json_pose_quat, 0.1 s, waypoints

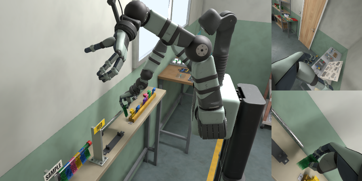R 506 -185 1023, 2 -2 -100, 97 -25 2, 14, tips 13 25 105, 20 51 106, 5 52 105, -9 35 47. L 441 421 1549, 79 44 -43, 60 -71 36, 81, tips 13 10 103, 18 -89 104, 3 -89 105, -11 -90 102. Base. Camera 226 963 1774, 16 -86 -48, -98 -19 1
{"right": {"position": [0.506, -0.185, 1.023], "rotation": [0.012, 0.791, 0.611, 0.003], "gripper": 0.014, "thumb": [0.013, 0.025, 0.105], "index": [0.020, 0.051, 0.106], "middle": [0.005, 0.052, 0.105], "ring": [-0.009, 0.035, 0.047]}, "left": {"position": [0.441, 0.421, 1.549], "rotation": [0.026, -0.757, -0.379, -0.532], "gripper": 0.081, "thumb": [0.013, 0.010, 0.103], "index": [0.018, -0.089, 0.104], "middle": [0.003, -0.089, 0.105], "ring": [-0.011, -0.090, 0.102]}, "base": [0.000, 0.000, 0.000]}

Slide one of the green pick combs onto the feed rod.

{"right": {"position": [0.512, -0.166, 1.023], "rotation": [0.000, 0.792, 0.611, -0.005], "gripper": 0.001, "thumb": [0.014, 0.036, 0.101], "index": [0.019, 0.045, 0.104], "middle": [0.005, 0.048, 0.104], "ring": [-0.009, 0.036, 0.047]}, "left": {"position": [0.440, 0.422, 1.549]}}
